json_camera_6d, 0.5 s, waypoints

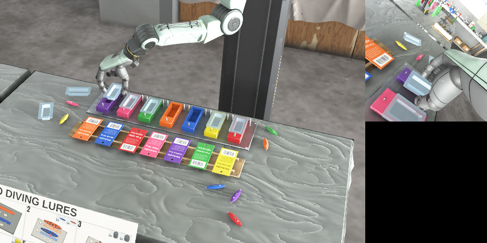R -260 -124 1822, -5 78 62, -97 -18 15, 49, tips 20 18 149, 31 86 150, 8 86 150, -13 49 76. Base. Camera 1113, 2 -78 -62
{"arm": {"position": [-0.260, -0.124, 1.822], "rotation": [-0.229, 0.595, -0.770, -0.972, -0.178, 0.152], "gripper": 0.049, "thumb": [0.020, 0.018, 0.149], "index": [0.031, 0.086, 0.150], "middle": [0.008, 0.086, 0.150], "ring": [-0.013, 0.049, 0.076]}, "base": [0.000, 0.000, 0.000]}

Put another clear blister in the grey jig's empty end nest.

{"arm": {"position": [-0.277, -0.115, 1.842], "rotation": [-0.318, 0.582, -0.748, -0.946, -0.241, 0.215], "gripper": 0.034, "thumb": [0.020, 0.022, 0.148], "index": [0.031, 0.085, 0.149], "middle": [0.009, 0.085, 0.149], "ring": [-0.013, 0.049, 0.076]}, "base": [0.000, 0.000, 0.000]}
